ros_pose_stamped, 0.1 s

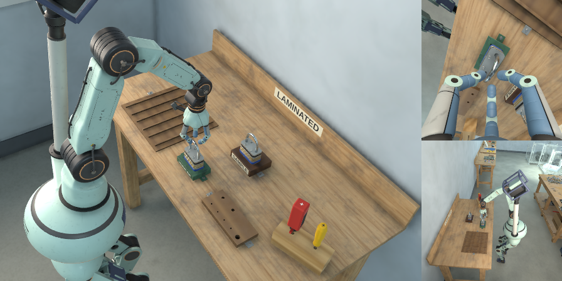R 363 92 148, 0 0 -100, 98 20 0, 24, tips 0 -20 147, 18 10 146, -17 10 147. Base. Camera -16 -995 1317, 26 65 -71, 94 -33 5
pose: {position: {x: 0.3633, y: 0.0919, z: 0.1481}, orientation: {x: -0.631, y: -0.776, z: -0.001, w: 0.001}}
gripper: {position: 0.0243}
thumb: {thumb_x: 0.0000, thumb_y: -0.0204, thumb_z: 0.1469}
index: {index_x: 0.0176, index_y: 0.0099, index_z: 0.1464}
middle: {middle_x: -0.0173, middle_y: 0.0097, middle_z: 0.1468}
base: {forward: 0.0000, left: 0.0000, turn_left: 0.000}

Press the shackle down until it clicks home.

pose: {position: {x: 0.3646, y: 0.0929, z: 0.1441}, orientation: {x: -0.630, y: -0.777, z: -0.001, w: 0.001}}
gripper: {position: 0.0245}
thumb: {thumb_x: 0.0000, thumb_y: -0.0205, thumb_z: 0.1469}
index: {index_x: 0.0179, index_y: 0.0098, index_z: 0.1467}
middle: {middle_x: -0.0176, middle_y: 0.0098, middle_z: 0.1471}
base: {forward: 0.0001, left: 0.0000, turn_left: 0.000}
